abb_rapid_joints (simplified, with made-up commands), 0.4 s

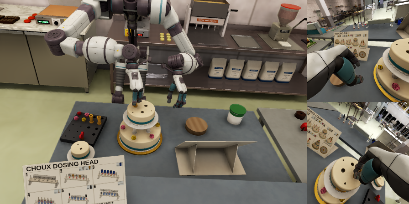R joints 94 22 -82 104 41 -81 69, 709 121 275, 0 0 -100, 98 22 0, 0, tips 24 49 151, 32 61 152, 5 74 154. L joints 19 37 -3 131 14 -85 70, 593 329 191, 24 -26 -94, -76 -65 -1, 37, tips 22 -29 154, 30 -87 155, 6 -87 154. Torso joints 494. Base. Camera 1684 204 1021, -79 1 -61, -5 100 8
T_ROB_R: MoveAbsJ [94.2,21.6,-81.9,103.8,40.9,-81.1,69.0], v10, fine, tool0;
T_ROB_R: g_MoveTo 0.0;
T_ROB_R: Set_thumb [24.5,48.8,151.1];
T_ROB_R: Set_index [31.9,61.3,151.5];
T_ROB_R: Set_middle [4.5,73.6,153.7];
T_ROB_L: MoveAbsJ [18.7,37.5,-3.5,130.6,14.2,-85.1,70.4], v10, fine, tool0;
T_ROB_L: g_MoveTo 37.3;
T_ROB_L: Set_thumb [21.6,-29.3,153.6];
T_ROB_L: Set_index [29.7,-87.1,154.7];
T_ROB_L: Set_middle [5.7,-86.9,154.4];
Set_torso [493.7];
Set_base [0.0,0.0,0.0];

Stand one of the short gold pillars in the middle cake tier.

T_ROB_R: MoveAbsJ [93.7,21.6,-82.1,103.5,40.4,-80.6,68.9], v20, fine, tool0;
T_ROB_R: Set_thumb [26.0,78.7,136.9];
T_ROB_R: Set_index [29.1,45.8,144.2];
T_ROB_R: Set_middle [6.3,59.7,148.3];
T_ROB_L: MoveAbsJ [18.8,37.5,-3.5,130.4,14.2,-85.1,70.4], v10, fine, tool0;
T_ROB_L: g_MoveTo 37.2;
T_ROB_L: Set_thumb [21.7,-29.0,153.6];
T_ROB_L: Set_index [29.7,-86.6,154.7];
T_ROB_L: Set_middle [5.7,-86.5,154.3];
Set_base [0.1,-0.1,0.0];
